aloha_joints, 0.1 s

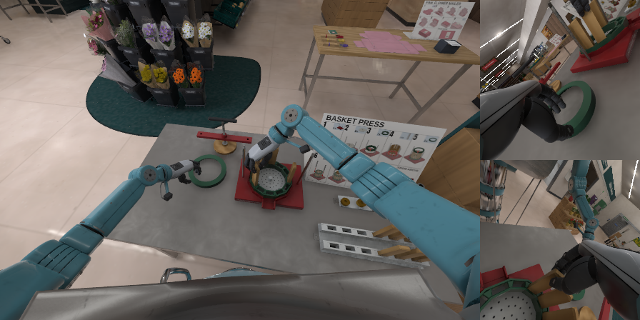R joints 50 18 -47 66 82 -83 -78, 473 -84 165, -1 5 -100, -29 96 5, 7, tips 15 36 124, 24 58 126, 7 58 125. L joints 24 26 -33 72 65 -35 -42, 519 176 53, 17 -16 -97, -72 66 -23, 36, tips 15 -22 124, 24 -72 125, 7 -72 125. Torso joints 407. Base. Head -3 53. Camera 112 -4 696, 60 -3 -80, -5 -100 0
[0.421, 0.454, -0.568, 1.251, 1.136, -0.616, -0.738, 0.37, 0.015, -0.022, 0.124, 0.024, -0.072, 0.125, 0.007, -0.072, 0.125, 0.880, 0.320, -0.823, 1.154, 1.431, -1.448, -1.358, 0.07, 0.015, 0.036, 0.124, 0.024, 0.058, 0.126, 0.007, 0.058, 0.125, 0.407, 0.000, 0.000, 0.000, -0.051, 0.923]

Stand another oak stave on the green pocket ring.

[0.421, 0.454, -0.568, 1.250, 1.136, -0.616, -0.739, 0.37, 0.015, -0.021, 0.124, 0.024, -0.072, 0.125, 0.006, -0.072, 0.125, 0.875, 0.315, -0.825, 1.138, 1.427, -1.438, -1.373, 0.00, 0.017, 0.051, 0.119, 0.022, 0.050, 0.123, 0.006, 0.052, 0.122, 0.407, 0.000, 0.000, 0.000, -0.051, 0.923]
